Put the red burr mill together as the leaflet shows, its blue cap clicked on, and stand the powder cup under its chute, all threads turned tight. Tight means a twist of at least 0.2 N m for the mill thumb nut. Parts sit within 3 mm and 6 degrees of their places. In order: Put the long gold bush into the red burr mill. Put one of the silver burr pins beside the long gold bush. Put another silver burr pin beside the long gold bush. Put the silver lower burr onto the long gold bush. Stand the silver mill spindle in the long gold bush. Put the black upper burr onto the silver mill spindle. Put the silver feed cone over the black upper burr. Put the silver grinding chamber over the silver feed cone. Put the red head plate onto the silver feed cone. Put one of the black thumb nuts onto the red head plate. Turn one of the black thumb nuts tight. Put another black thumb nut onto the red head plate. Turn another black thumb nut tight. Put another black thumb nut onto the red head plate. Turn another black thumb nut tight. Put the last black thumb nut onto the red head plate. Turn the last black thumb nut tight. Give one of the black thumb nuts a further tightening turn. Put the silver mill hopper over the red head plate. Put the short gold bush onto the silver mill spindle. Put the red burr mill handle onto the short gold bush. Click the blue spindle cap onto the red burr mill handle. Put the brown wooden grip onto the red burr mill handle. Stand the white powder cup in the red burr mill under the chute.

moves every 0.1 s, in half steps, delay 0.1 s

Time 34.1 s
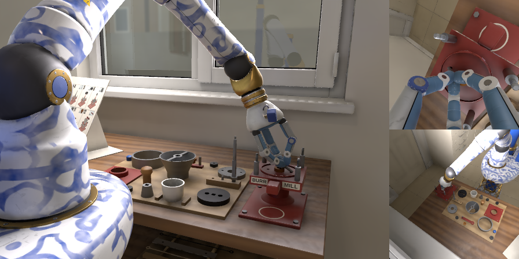C513 R555560433542589480421546540000t500493646i505503645m494503645e471454417

R512496495503500508500t500504498i495497498m505497498
R511498493505500510500
R513500493509500517500
R515500493514502527500
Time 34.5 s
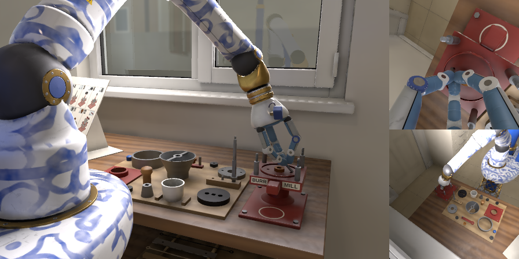C513 R556559432536592483418540541000t500493646i505504645m494504645e477453413

R517500491516500529500t500502499i498498499m502498499
R517500491514500529500i499498499m501498499
R498502502496500494500
Ri499498499
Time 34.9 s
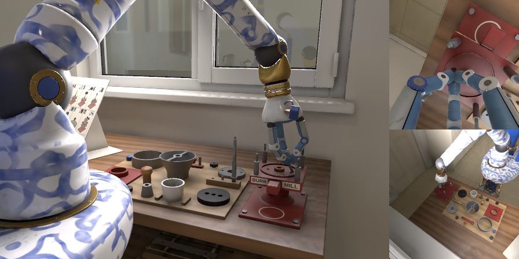C513 R559557430519598490413521545000t500492646i506504645m493504645e484452407

R492504505497500492500
hold
hold
hold
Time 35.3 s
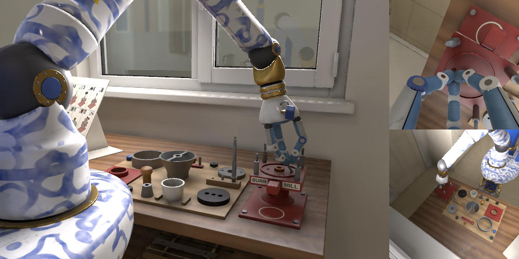C513 R557558431526596488415529544000t500492646i507504646m493504645e482452408

hold
hold
hold
hold
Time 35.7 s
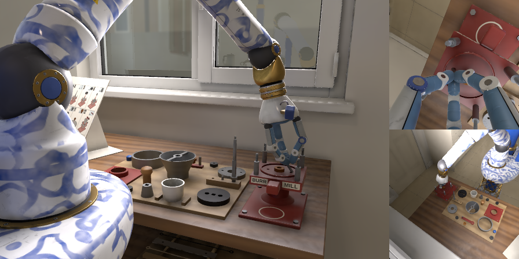C513 R557558431526596487415529544000t500492646i507504646m493504646e482452408

R504500500t500504500i502501501m502499501
R506500498
R508500497t500504500m503498501
R506498498t500504498i496497498m503498498
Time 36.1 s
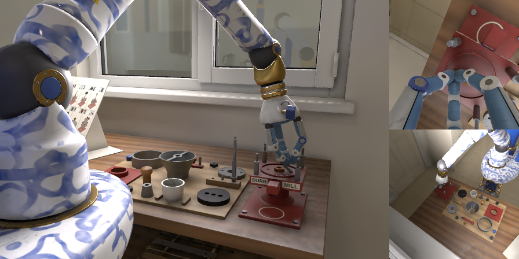C513 R558558431526596487415529544001t500493647i508505647m493504647e483452408

R506496498t500505497i494496497m505496496
R508496497
R508498497
R506500498m504497498
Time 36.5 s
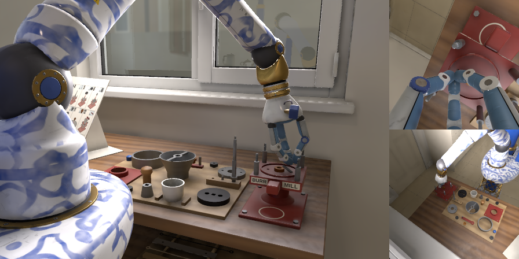C513 R560557431526596487415529544000t500493647i507504646m494504647e484452408

R506498498i495497498
hold
R502500500
hold
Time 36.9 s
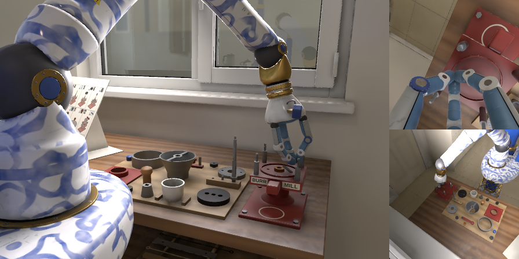C513 R561557430526596487415529544000t500493647i507504646m493504647e484453408

hold
R500498498500500502500
R500498498505500510500t500502498i497498498m503498498
R500498500509500517500t500496499i503501499m497501499
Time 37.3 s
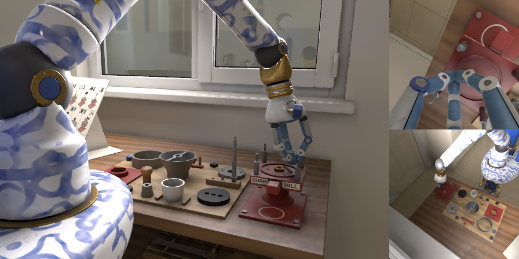C513 R560557430523597489414526544000t500493647i507504646m493504647e486453406

R500498500512500521500t500490500i508504500m492504500
R498498500512500523500t500490500i509505500m491505500
R498498498512500523500i507504501
R498498498512500521500
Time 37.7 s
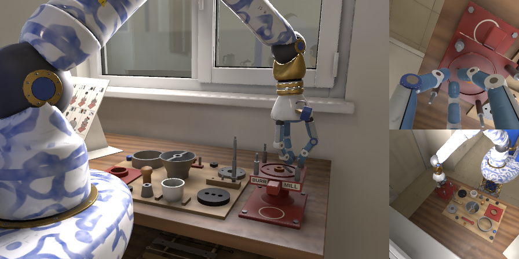C513 R560557430507600496411508545018t500483647i515508646m486508646e493454401

R498500500507500513500m499501500
R500500500
hold
hold
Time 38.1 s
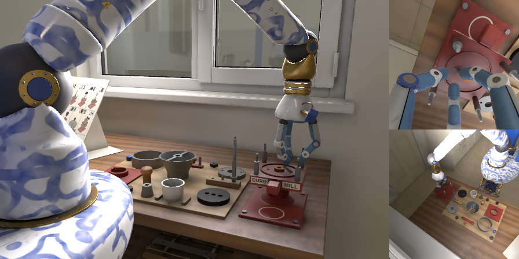C513 R559557430501600499411502545020t500482647i516509646m484509647e495455399

R488504503493498483500t500505500i496498500m504498500
R477508508481494463500
R471506512476494452500t500505500i496498500m504498500e405482566
R475508512476494448500t500502499i497498499m503498499
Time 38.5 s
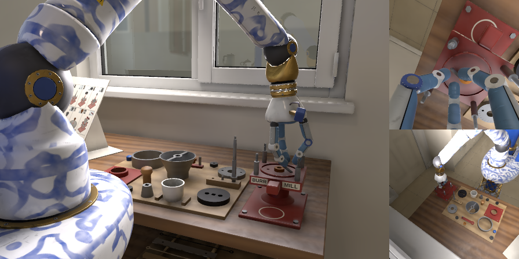C513 R556558432527595488414530540011t500487647i512507647m488507647e484451407

R481510510481494457500t500505497i493496496m507496496
R488514505488496473500t500501499i499499499m501499499
R496510502493498487500t500503499i496498498m504498498
Rt500505498i494497497m506497497
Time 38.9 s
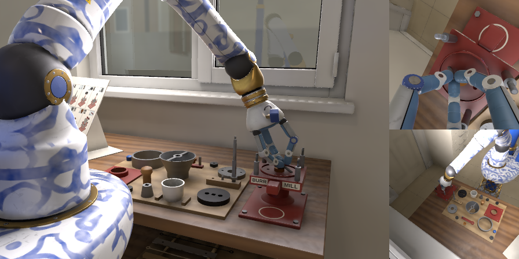C513 R554560433543589482419547536004t500489645i509505645m492505645e471453417

R500500500t500506497i492496496m508495496
Rt500505498
Rt500499501i501501501m499501501
Rt500496502i506503503m494503503
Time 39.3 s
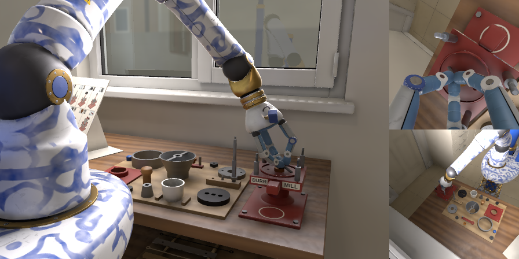C513 R554561433543588481419547535000t500491644i506504644m494504644e471454417

R500502500t500498502i503501503m497501503
Rt500502501i499499502m501499502
hold
Rt500504500i497499501m503499501
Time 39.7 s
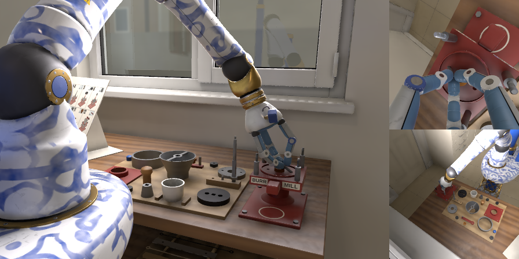C513 R554560433543588481419547535001t500491646i507504646m493503646e471454417

Rt500505500i500501500m499501500
Rt500501499i498499499m502499499
Rt500504497i493497496m506497496
Ri493496496m507496496
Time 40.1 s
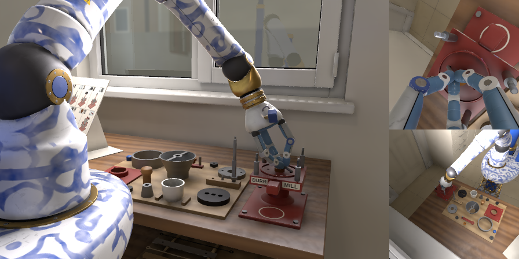C513 R554561433543588481419547535000t500493646i506504646m494503646e471454417

Rt500504498i493496496
hold
R504500498
R506498498
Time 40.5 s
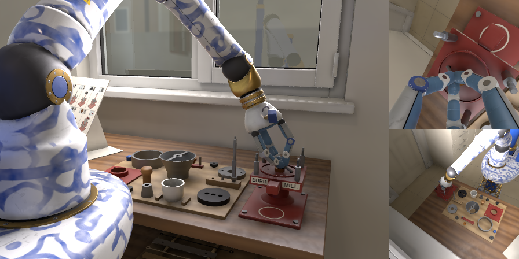C513 R554560433543588481419547535000t500494645i505503646m495503645e471454417

R508496497i495497497m506497497
R508496495
R508498495502500502500
R510498495504500506500i494496497
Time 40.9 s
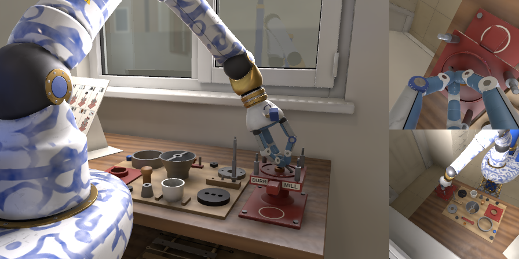C513 R555559432543589482419547535000t500493646i505504646m495503645e471453416

R512498495505500508500
R512498495503500510500
R511500493505500514500
R513500493508500519500
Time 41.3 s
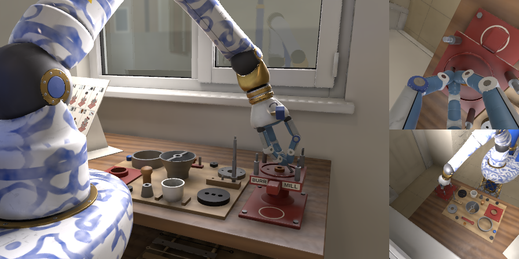C513 R556558432536592485416539537000t500493646i506504646m495504646e477451412

R513502493510500523500
R514502495510500523500
R513502493512500523500
R513504493512500523500t500503499i497498499m503498499
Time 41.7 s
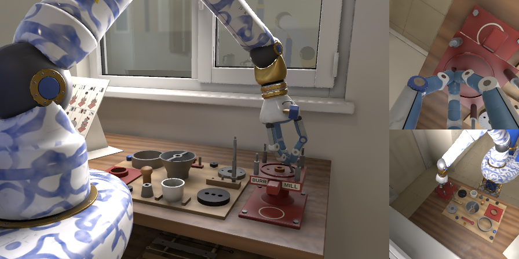C513 R558557431519598493410520539000t500492646i506504646m495503646e486451405

R513504493510500523500t500502499m502498499
R512506495510500521500i498498498
R510508495510500519500
R508508495507500517500i499498498m501498498
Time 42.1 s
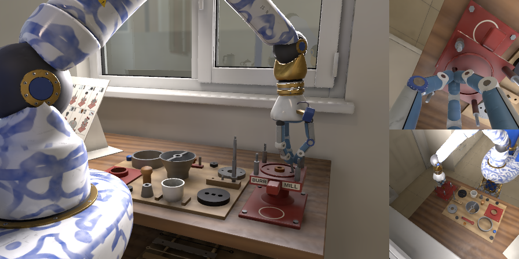C513 R560557430506600498409506540000t500492647i506504645m494503646e494454399

R506508498505500512500m501498499
Ri499498499m501498499
hold
hold
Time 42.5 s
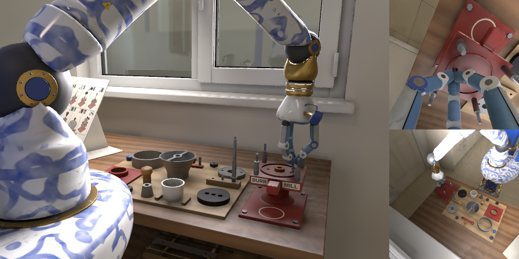C513 R560557430501600500408501540000t500492646i506503645m494502645e497455398

R502504500t500503498i497498498m503498498
R504504500t500504498i495498498m505498498
R502502500
hold
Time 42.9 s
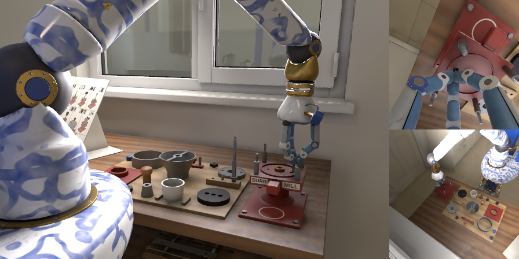C513 R561557430501600500408501540000t500493646i506502644m494502645e497455398

R500500500t500504498i495498498m506498497
hold
R500498500
R500496500i494497498m506497498
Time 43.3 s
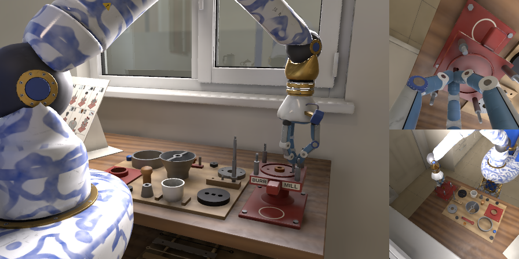C513 R561557430501600500408501540000t500492646i506503645m494503645e497455398

R500496500t500502499i498499499m503499499
Rt500496499i504503500m496502500
R500498500t500492500i508505501m492505501
hold
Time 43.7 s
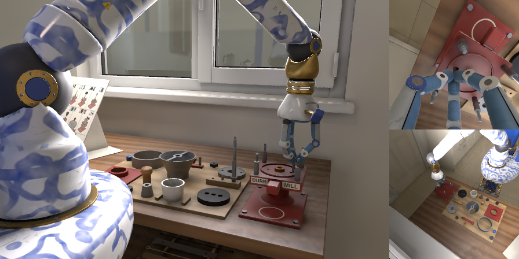C513 R561556430501600500408501540009t500487646i510506646m490506646e497455398

hold
hold
Ri501501500m499501500
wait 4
R500504500
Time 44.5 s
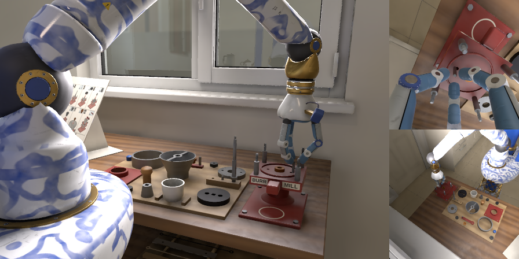C513 R561556430501600500408501540017t500484646i514508647m486508647e497455398

R500508500
R498508500
R498508500
R498510500
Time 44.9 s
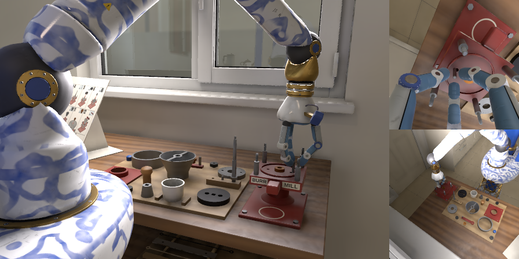C513 R560558430501600500408501540017t500484646i514508647m486508647e497455398

R500510500
hold
hold
Rt500502500i498499500m503498500
Rt500505500i496497500m505497500
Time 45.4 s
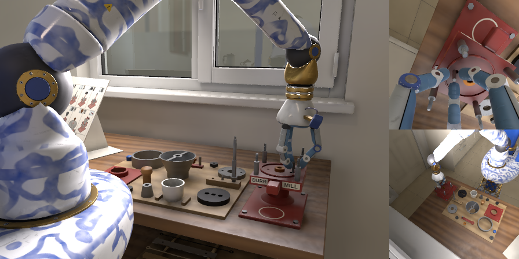C513 R560559430501600500408501540016t500484646i514508647m486508647e498456398

hold
Rt500505500i496497500m505497500
Rt500505500i495498500m505497500
Rt500505500i495498500m505497500
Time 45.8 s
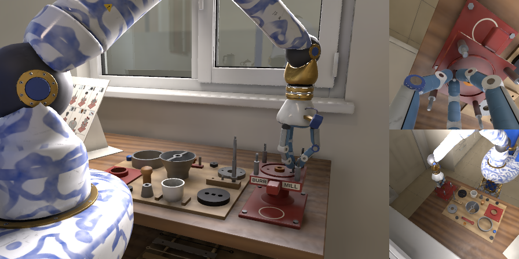C513 R560559430501600500408501540004t500490647i509505647m491505647e498456398

Rt500501500i499500499m502499499
Rt500504497i494496495m507496495
Rt500508495i488493492m513493491
Rt500512493i484491490m516491489
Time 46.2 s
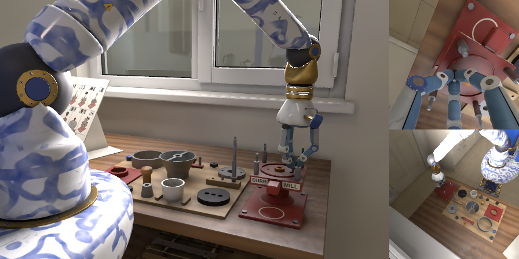C513 R560559430501600500408501540002t500491646i508504646m493504647e498456398

Rt500511494i485492491
Rm514492491
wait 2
R500498500
R498494500
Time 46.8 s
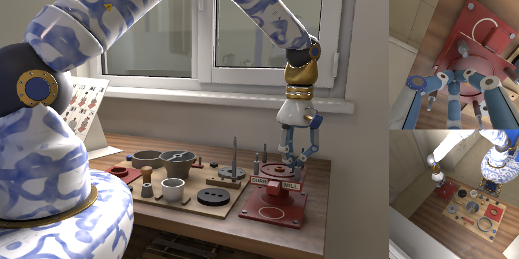C513 R560559430501600500408501540001t500492646i508504646m493504646e498456398

R496496502
R494498502
R494500500
hold
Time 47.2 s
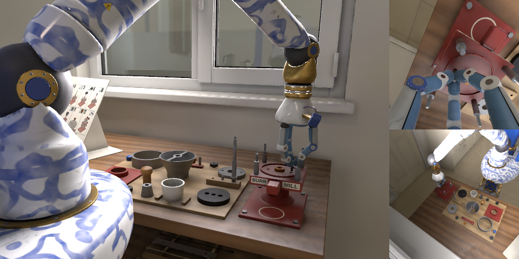C513 R560559430501600500408501540001t500492646i508504646m493504646e497455398

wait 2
R500500500
R500504500
R500508500
R500510500
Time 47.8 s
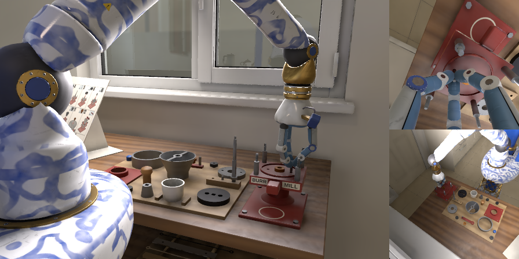C513 R559560430501600500408501540001t500492646i508504646m493504646e497456398

R500508500
R500508500
R500508500
R500508500
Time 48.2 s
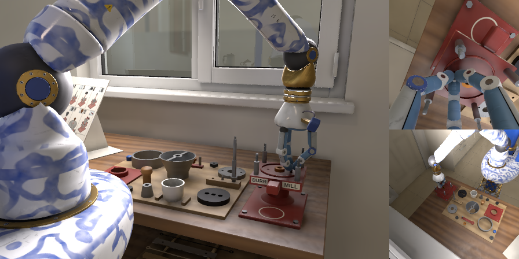C513 R559562430501600500408501540001t500492646i508504646m493504646e498456399

R500506500
hold
Rt500506497i493496496m507496496
Rt500500499i499500500m501500500
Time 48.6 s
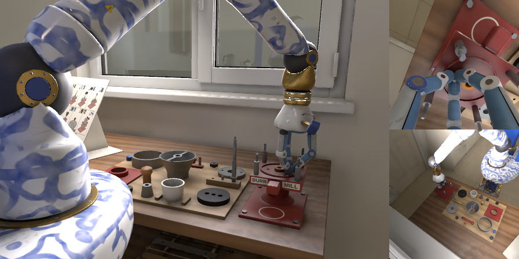C513 R559563430501600500408501540001t500492646i508504646m493504646e498457399

R500498500t500499500i501500500m499500500
Rt500498500i501501500m499501500
Rt500498500i502501499m498501499
Rt500497500
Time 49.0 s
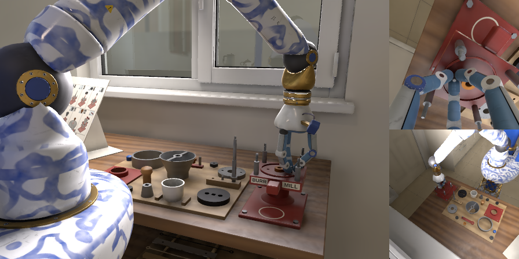C513 R559562430501600500408501540006t500489646i510505646m491505646e498457399

Rt500497500i503502500m497502500
Ri502501500m497502500
hold
Rt500498500
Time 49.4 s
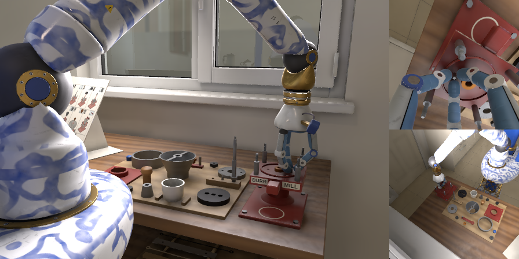C513 R559562430501600500408501540011t500487646i512507646m488507646e498457399

hold
R496490498t500498501
R490474501t500498501
R472458504500512500500m499501500
R449450512500536498500i501501500
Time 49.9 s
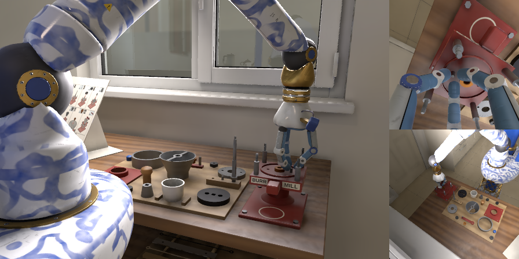C513 R558559430501600501409501541012t500485646i512507646m488507646e495453398

R431452517502560494500e425450510
R426458524503576492500i501501501e417456515
R424462532501586492500
R427466538499588492500
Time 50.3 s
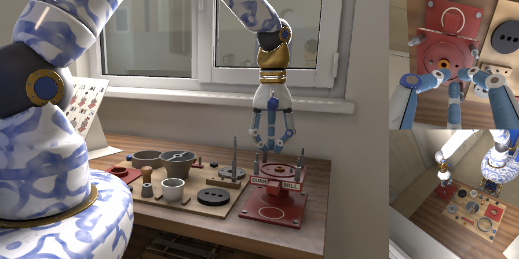C513 R543549435507600502438503578014t500485646i513508646m487508646e477443400

R429470544497586492500
R430474550497588492500
R436488553497578492500
R444502555496562494500
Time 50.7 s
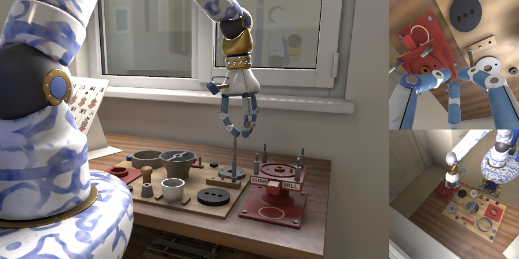C513 R528543445512599496498505600014t500485646i513508647m487508646e463442406

R461522545496540496500
R480548524498520498500
R493572509
R498586502
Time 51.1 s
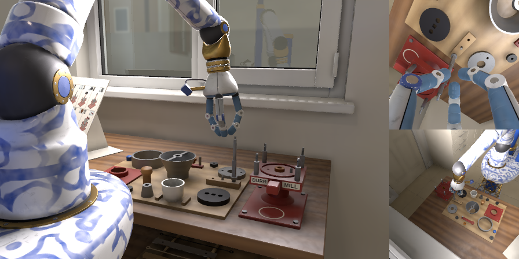C513 R521550452512599490524507597014t500485646i513508647m487508646e461448414

R500578500
R500562498
R500536498
R500514500e499506508
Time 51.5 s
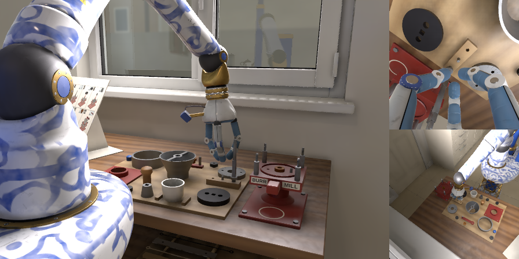C513 R521566452512599490524507597014t500485646i513508647m487508646e463453420

R500502500502500500500e496502504
hold
hold
R496514502
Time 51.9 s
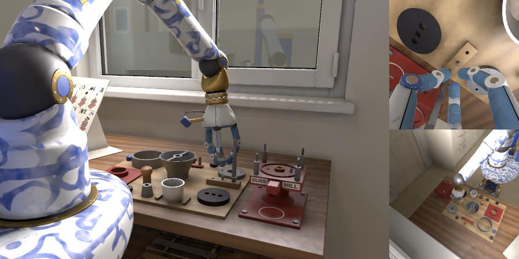C513 R521566452512599491524506597014t500485646i513508647m487508646e463454420

R494530504
R498538502
R502538498
R504530496
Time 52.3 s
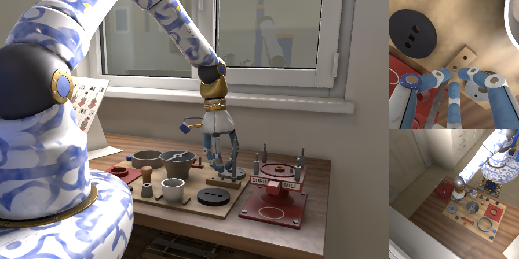C513 R520573453512599491524506597014t500485646i513508647m487508646e464458423

R502520498
R500508500
R500502500
Rt500502500i498499500m501499500
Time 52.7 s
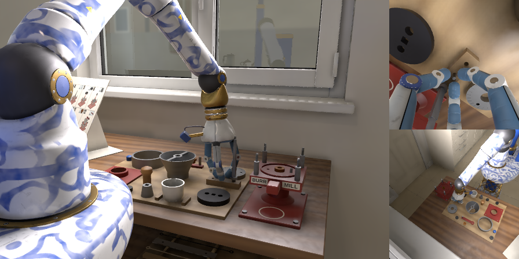C513 R520576453512599491523506597014t500485646i513507646m487508646e465459424

Rt500504500i496498500m503498500
Rt500504500
Rt500504500i497498500m504498500
Rt500504500i497498500m504498500
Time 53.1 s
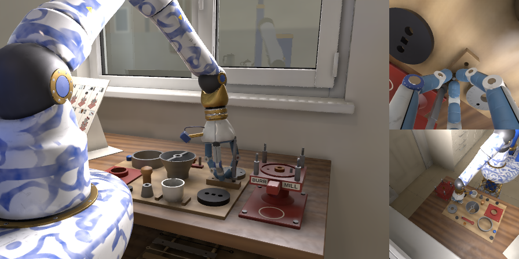C513 R521576453512599491523506597006t500489646i509505646m490506646e465459424

Rt500504500i497498500m504498500
Rt500501500i499500500m501499500
Rt500504497i494497496m506496496
Rt500509495i489494493m512493492
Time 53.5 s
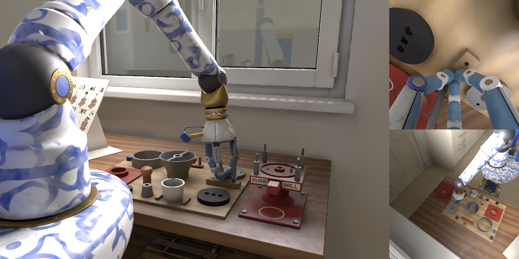C513 R521576453512599491523506597004t500491647i508505647m491506647e465459424

Rt500511493i486492490m514491490
Ri487493491
Ri487493492m513492491
Rt500510495
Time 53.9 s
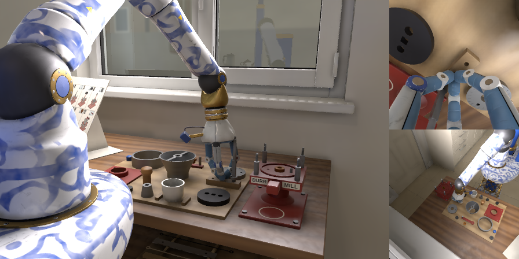C513 R521576453512599491523506597001t500492645i507504645m492505646e465459424

hold
Ri488493492
hold
hold
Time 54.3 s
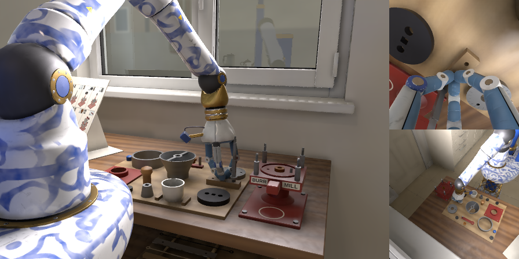C513 R521576453512599491523506597001t500492646i507504645m492504646e465459424

hold
hold
hold
hold
